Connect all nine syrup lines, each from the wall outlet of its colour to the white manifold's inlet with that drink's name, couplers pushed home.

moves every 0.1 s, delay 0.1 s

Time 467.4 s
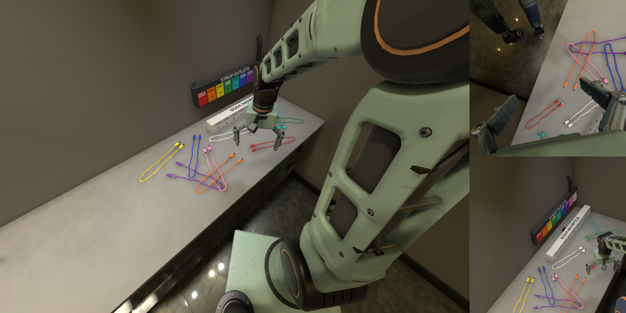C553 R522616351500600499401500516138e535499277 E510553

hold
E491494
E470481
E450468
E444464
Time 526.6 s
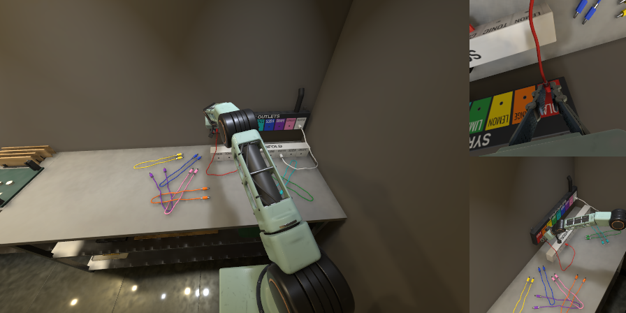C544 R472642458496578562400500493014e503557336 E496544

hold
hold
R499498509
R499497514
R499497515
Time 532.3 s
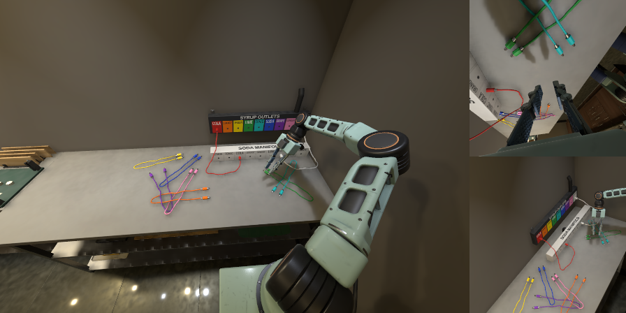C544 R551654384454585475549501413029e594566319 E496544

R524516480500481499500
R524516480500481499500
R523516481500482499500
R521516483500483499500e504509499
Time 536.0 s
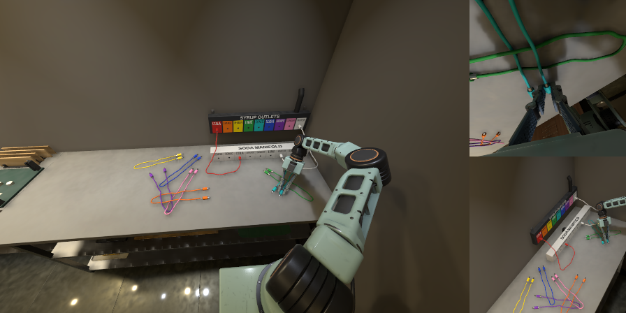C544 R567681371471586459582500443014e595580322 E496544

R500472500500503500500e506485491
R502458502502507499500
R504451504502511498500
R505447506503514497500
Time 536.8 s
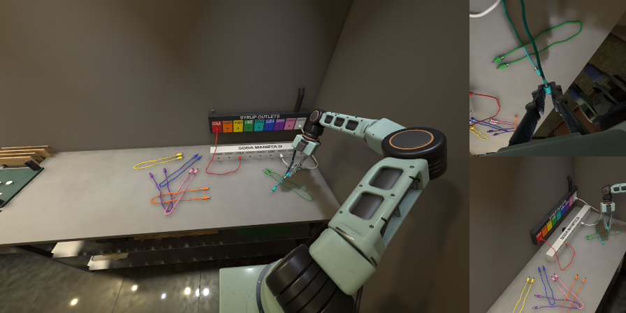C544 R570641376468592477558500419014e598552308 E496544

R507447509503516495500
R507446510503516495500
R506447508502516495500
R506446509502516495500
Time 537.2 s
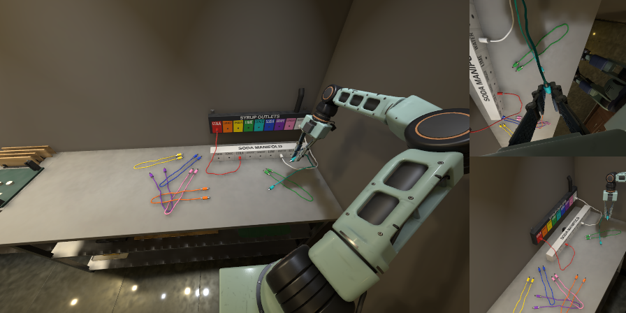C544 R573618380471595488537500407014e593538301 E496544

R507446509502516494500
R507446509502516494500
R506446508501516494500
R504446508501517494500e481484500
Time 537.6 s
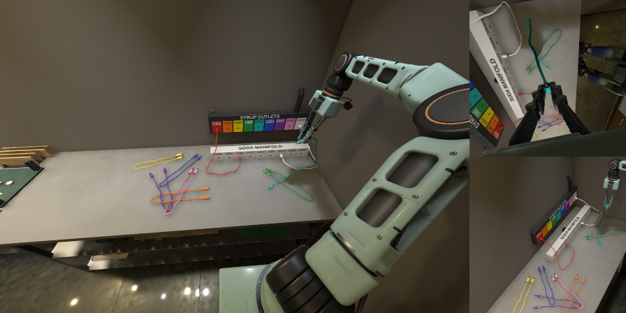C544 R576594384477597497514500401014e585528298 E496544

R502447508500518494500
R496451506500517494500
R489455504500518495500
R480461501500519496500
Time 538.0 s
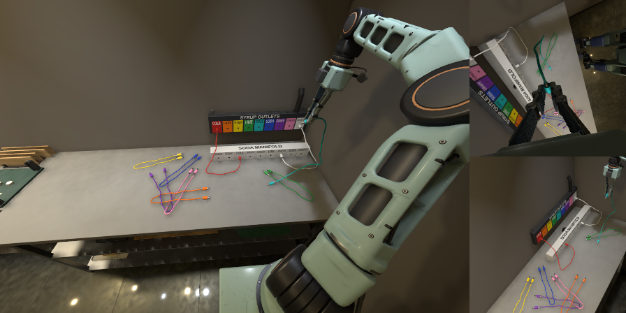C544 R575572386485599502487500401014e575522299 E496544

R473468499499519497500
R465475497499519498500
R458482494500519499500
R452489491501518500500
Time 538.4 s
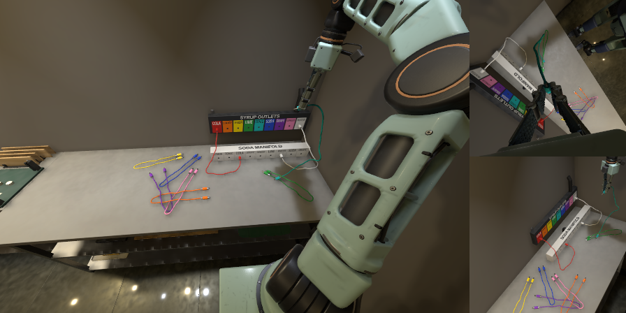C544 R560561385490599505459500409014e565515297 E496544

R448494490501517501500e481483483
R446498490501517502500
R446500489501516502500
R446500489501516502500
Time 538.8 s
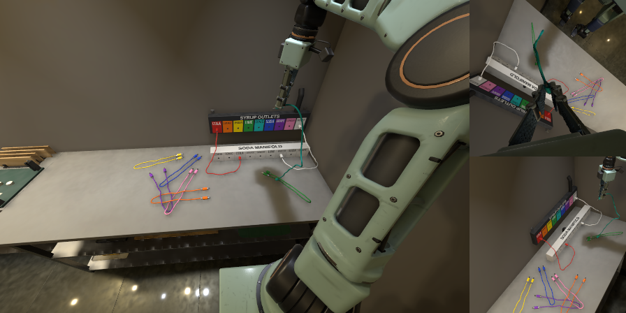C544 R537559381490599509438501422014e555508289 E496544

R446501489501516502500
R447504491501517502500
R448508493502517502500
R449516496503517503500
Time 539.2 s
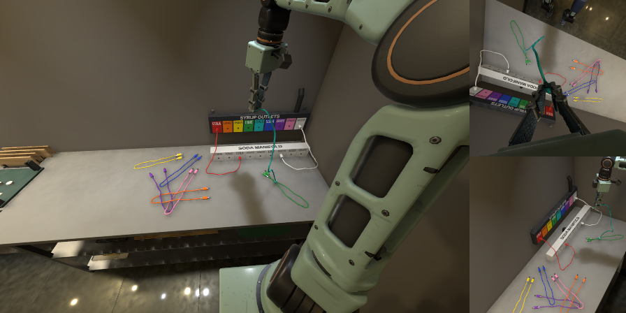C544 R513561377491599513420500440014e545504284 E496544

R454525499504516503500
R462535504506515504500
R471542508506513504500e496500500
R481548512507511503500e500502506
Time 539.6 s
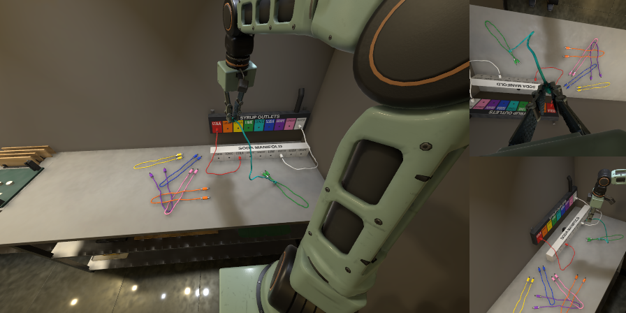C544 R496575378491597521409500460014e541503283 E496544

R489551516507508503500
R495552517507506503500
R499552517507506503500
R500552517507506502500
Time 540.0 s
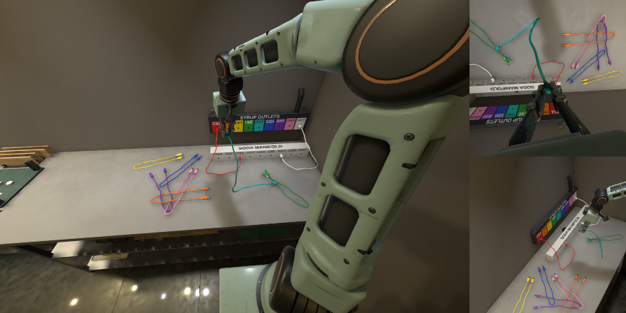C544 R492598385490594532404500470014e541505289 E496544

R500552518507505502500
R500552518507505502500
R500552518507505502500
R500551517507505501500
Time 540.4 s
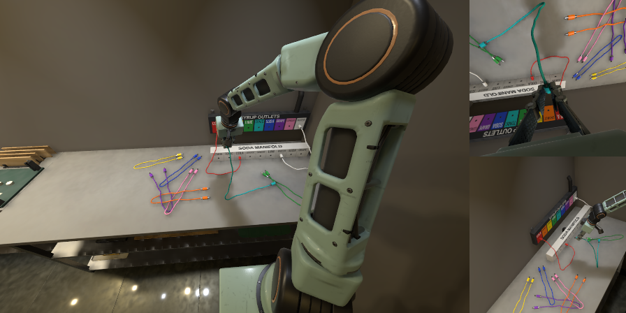C544 R492621392491590542402500479014e538510300 E496544

R500552517507506501500
R500548517507505501500e467516524
R500545516506505501500e462518522
R500537513505504501500e460517516
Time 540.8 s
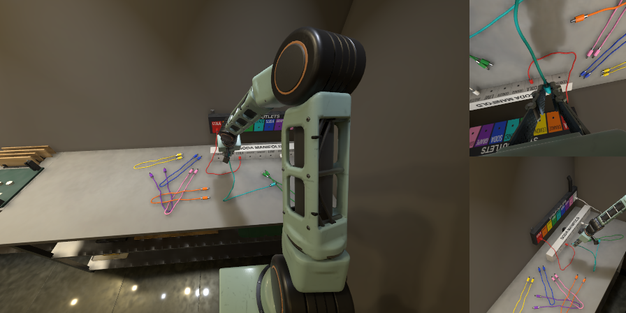C544 R491642399493586550401499487014e525517310 E496544

R500529511504503500500e459516510
R501524510503502499500e467516509
R501523510502502499500e488517515
R501527513502502500500e507521525
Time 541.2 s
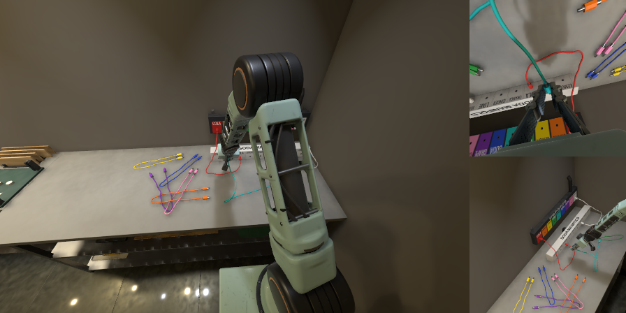C544 R491654403495584554401501490014e513523316 E496544

R500531519502502501500e513527531
R498534523502502501500
R498534523
R499530521
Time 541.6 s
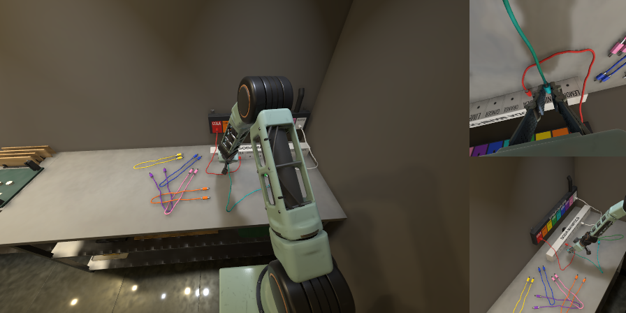C544 R491668411496583556400500493014e516536328 E496544

R499525518
R500517513500501500500
R500507506
hold
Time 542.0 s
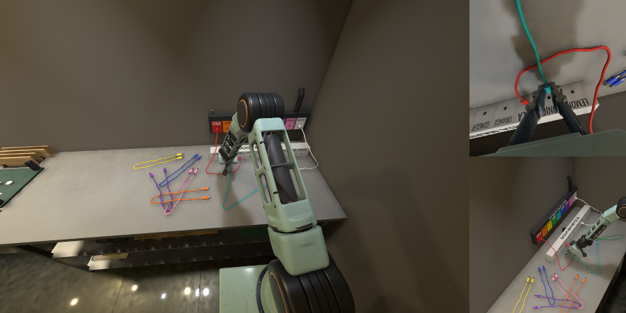C544 R491676417496583556400500493014e515544333 E496544

hold
R500500500
R501500501
R504501508
R506501515
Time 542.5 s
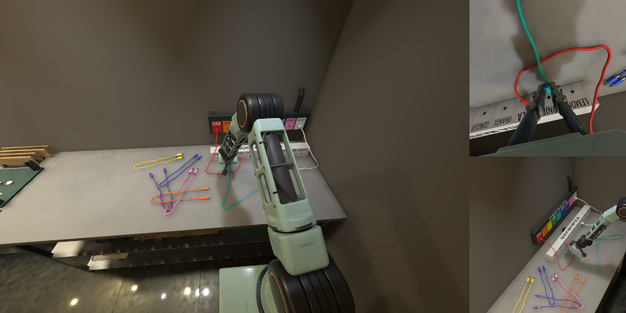C544 R491676417496583556400500493014e515545334 E496544

R504500515e487505500
R500499511e485504498
R499499509
R500500511501500500500
